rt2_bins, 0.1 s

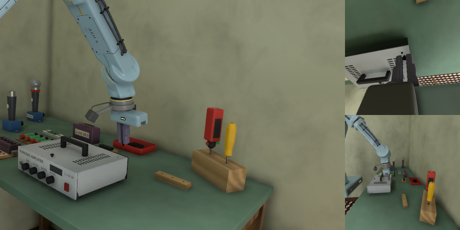R 526 -120 130, 14 0 -99, 1 -100 0, 7. Base. Camera -45 -663 352, 82 55 -18, 57 -82 10

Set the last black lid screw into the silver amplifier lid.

0 127 130 123 128 128 128 237 128 128 128
